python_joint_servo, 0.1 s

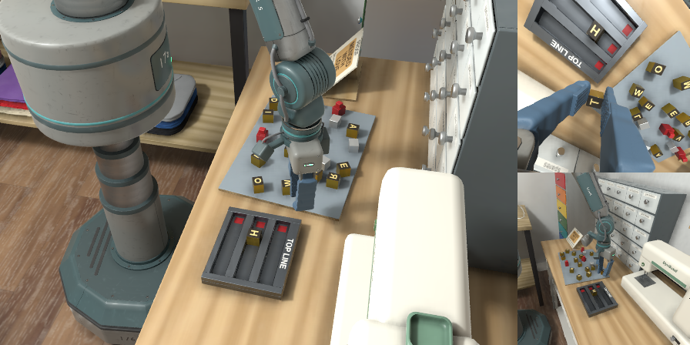R joints 38 54 97 1 29 -53, 483 -355 843, 1 0 -100, -24 97 0, 23. Torso joints 266. Camera 489 -1059 1581, -8 71 -70, 100 9 -2
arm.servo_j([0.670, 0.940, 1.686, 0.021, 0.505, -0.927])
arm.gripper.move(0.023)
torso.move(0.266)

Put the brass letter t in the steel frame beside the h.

arm.servo_j([0.766, 0.932, 1.706, -0.007, 0.491, -1.513])
arm.gripper.move(0.000)
